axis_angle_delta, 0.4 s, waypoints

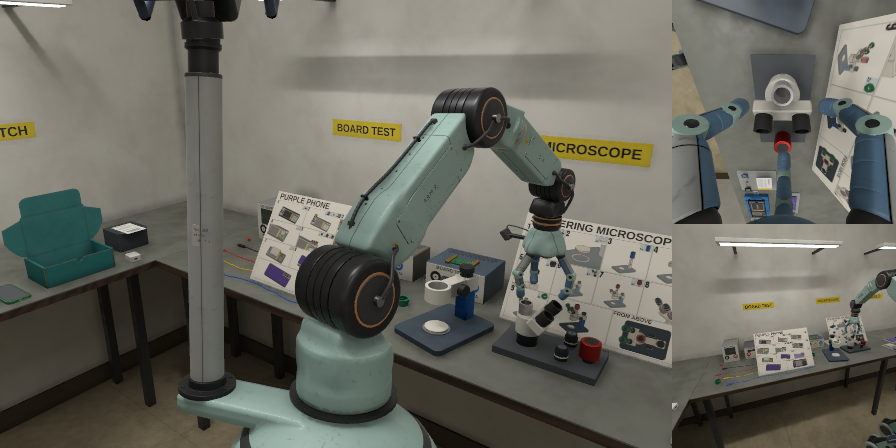R 501 -298 164, 0 0 -100, 65 -76 0, 88, tips 0 -52 146, 45 26 147, -45 26 147. Base. Camera -697 -218 686, 90 31 -31, 33 -95 -1

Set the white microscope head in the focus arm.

position: -0.1 0.5 -7.8; rotation: -0.65 0.49 -0.58 0.9; gripper: 8.8; thumb: 0.0 0.0 0.0; index: 0.0 0.0 0.0; middle: 0.0 0.0 0.0
base: 0.0 0.0 0.0
